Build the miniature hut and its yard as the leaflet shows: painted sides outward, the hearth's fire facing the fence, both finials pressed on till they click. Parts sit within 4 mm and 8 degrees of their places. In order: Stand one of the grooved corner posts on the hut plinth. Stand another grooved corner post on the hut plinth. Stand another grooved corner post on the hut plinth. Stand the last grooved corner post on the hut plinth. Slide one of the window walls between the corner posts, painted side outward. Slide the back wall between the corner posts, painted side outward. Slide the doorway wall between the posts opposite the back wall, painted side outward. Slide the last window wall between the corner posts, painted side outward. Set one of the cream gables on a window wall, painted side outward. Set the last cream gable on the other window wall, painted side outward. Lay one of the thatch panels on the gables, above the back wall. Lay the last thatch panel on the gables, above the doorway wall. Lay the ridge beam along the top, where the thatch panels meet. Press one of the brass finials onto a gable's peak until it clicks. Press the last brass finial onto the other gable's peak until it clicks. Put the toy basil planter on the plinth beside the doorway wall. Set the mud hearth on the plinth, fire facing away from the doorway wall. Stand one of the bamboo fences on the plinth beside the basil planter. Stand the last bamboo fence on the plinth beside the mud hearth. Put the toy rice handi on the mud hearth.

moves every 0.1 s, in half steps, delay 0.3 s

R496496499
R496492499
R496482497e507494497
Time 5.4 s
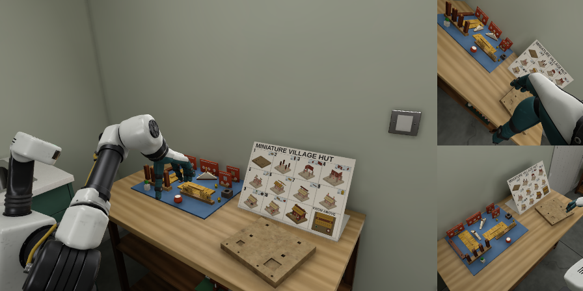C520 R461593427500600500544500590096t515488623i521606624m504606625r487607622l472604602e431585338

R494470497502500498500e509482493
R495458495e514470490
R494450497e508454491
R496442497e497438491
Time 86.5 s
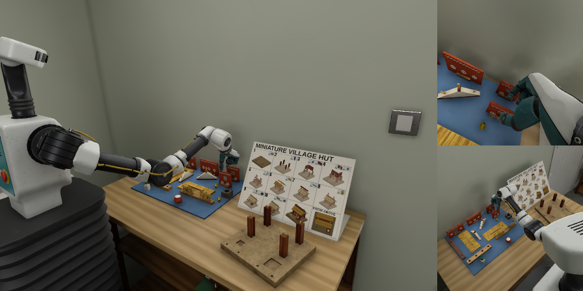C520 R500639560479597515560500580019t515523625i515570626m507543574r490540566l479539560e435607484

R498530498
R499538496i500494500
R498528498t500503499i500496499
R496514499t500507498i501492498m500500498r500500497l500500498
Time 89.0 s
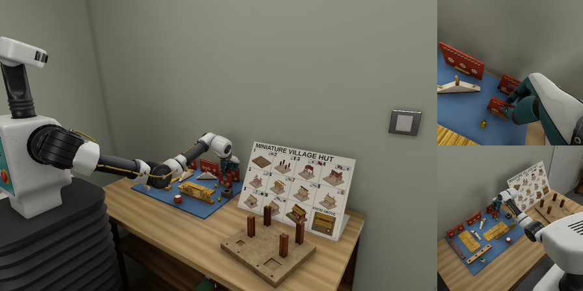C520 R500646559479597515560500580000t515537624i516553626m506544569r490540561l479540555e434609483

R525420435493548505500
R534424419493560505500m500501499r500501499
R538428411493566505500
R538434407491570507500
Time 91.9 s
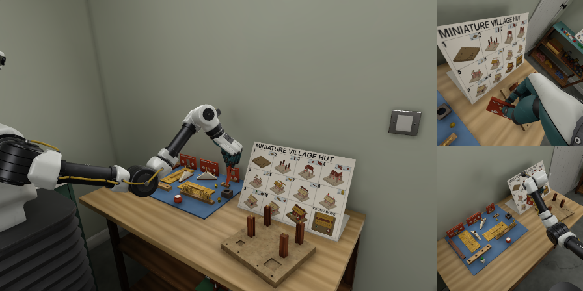C520 R507607493492598520595513473000t515537624i516553626m506545564r490542558l478541552e430601455

hold
hold
Rt502508498r499501499l500501500
hold
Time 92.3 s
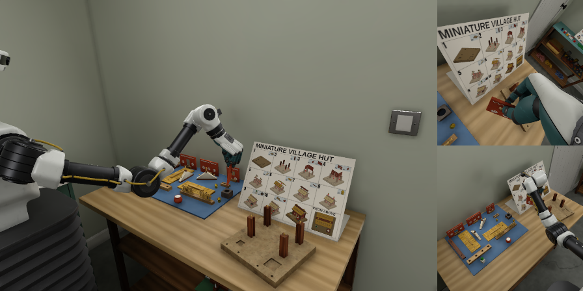C520 R507606492492598520595513473000t515537624i516553626m506545564r490542558l478541552e430601454

hold
R504498487500508498500
R517502474501516496500
R532508457499528494500
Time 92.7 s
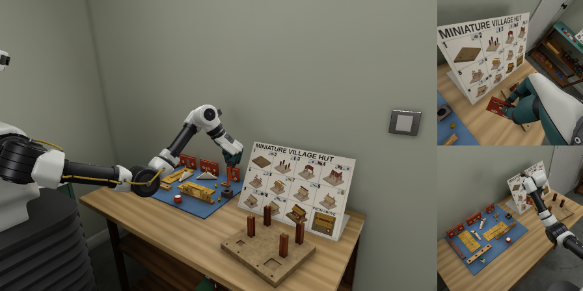C520 R507607493492598519595513473000t516537625i516554626m506545564r490542557l478542552e430601455

R544514443499536492500
R553520430500544490500
R554522422500546486500
R551522419499546484500
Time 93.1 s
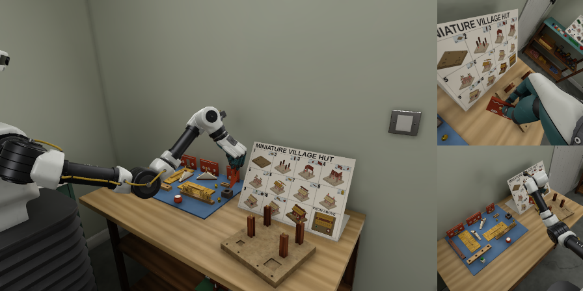C520 R512608487497598520591511460000t516537625i516554626m506545564r490542557l478542552e431601453

R546524425498542486500
R537522437498536487500
R529520450498528489500
R515520470499516492500
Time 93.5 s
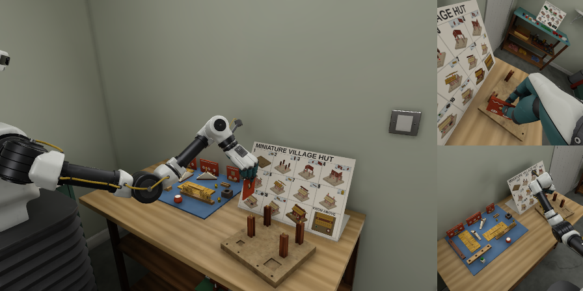C520 R523613472512598519575503434000t516537625i516554626m506545564r490542557l478542552e434602446

R505518483501508496500
R499510494
hold
hold
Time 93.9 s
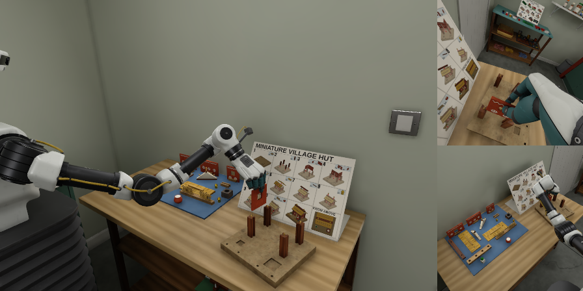C520 R529618463521597515564499423000t516537625i516554626m506545564r490542557l478542552e435602443

R496496499
hold
R496500499
R496508499498498498500
R496512501
hold
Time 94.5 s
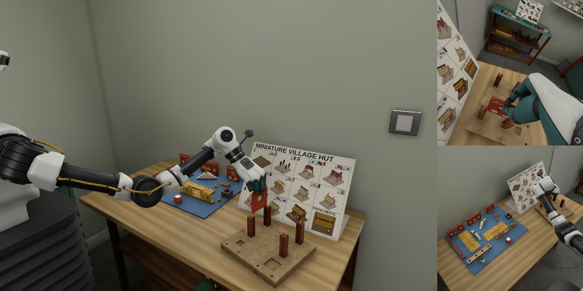C520 R530620463521597515563499422000t516537625i516554626m506545564r490542557l478542552e435603442

hold
hold
hold
R496496497500498500500
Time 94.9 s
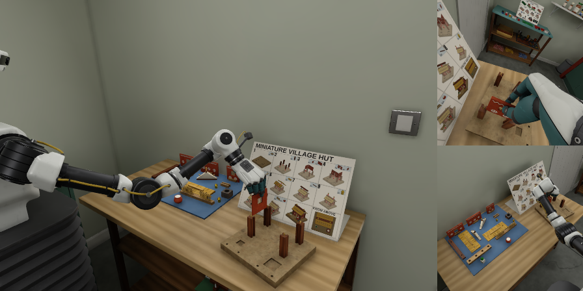C520 R529622463522597515564498423000t516537625i516554626m506545564r490542557l478542552e435605441

R496498497
R496502497
R498504500
R498506500
R496506501
hold
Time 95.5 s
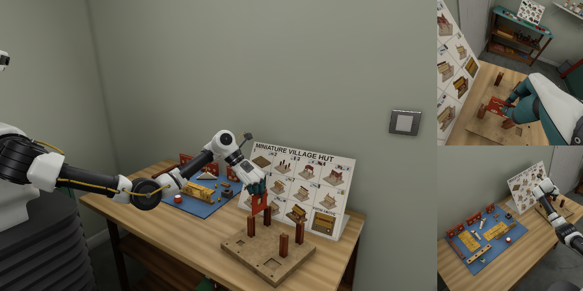C520 R529623463521597515564498423000t516537625i516554626m506545564r490542557l478542552e435605441

R496498499
hold
hold
R496512499
